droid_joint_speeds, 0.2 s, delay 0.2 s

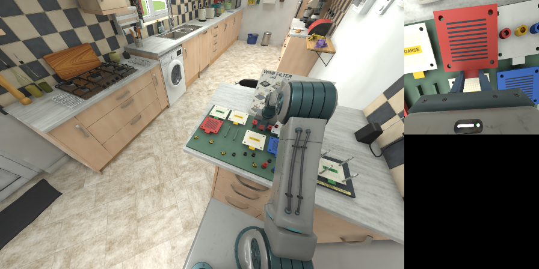R joints -18 40 -13 89 8 42 9, 660 94 72, 18 -2 -98, -9 -100 0, 31. Torso joints 582. Base. Camera -6 183 670, 59 27 -76, 42 -91 0

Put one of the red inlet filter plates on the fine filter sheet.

[0.01, -0.15, -0.25, 0.18, 0.04, 0.04, 0.44, 0.87, 0.000, 0.000, 0.000, 0.00]
